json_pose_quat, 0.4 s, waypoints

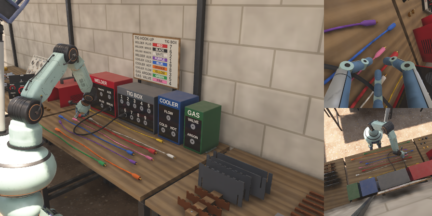R 446 357 60, 1 67 -74, 88 35 33, 29, tips 0 -23 146, 20 11 147, -19 11 146. Base. Camera -529 -1393 782, 68 66 -33, 70 -71 1
{"arm": {"position": [0.446, 0.357, 0.060], "rotation": [0.180, -0.480, -0.800, -0.311], "gripper": 0.029, "thumb": [0.000, -0.023, 0.146], "index": [0.020, 0.011, 0.147], "middle": [-0.019, 0.011, 0.146]}, "base": [0.000, 0.000, 0.000]}

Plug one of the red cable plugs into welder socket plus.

{"arm": {"position": [0.448, 0.395, 0.024], "rotation": [0.180, -0.478, -0.802, -0.310], "index": [0.020, 0.011, 0.146]}}
